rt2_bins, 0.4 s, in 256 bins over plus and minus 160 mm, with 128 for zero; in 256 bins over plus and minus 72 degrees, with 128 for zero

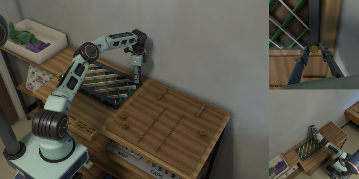R 705 37 57, -1 0 -100, 97 25 -1, 38. Base. Camera -387 -668 1147, 61 41 -67, 55 -83 0

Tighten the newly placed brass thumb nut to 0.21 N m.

0 128 128 128 128 128 212 185 128 128 128
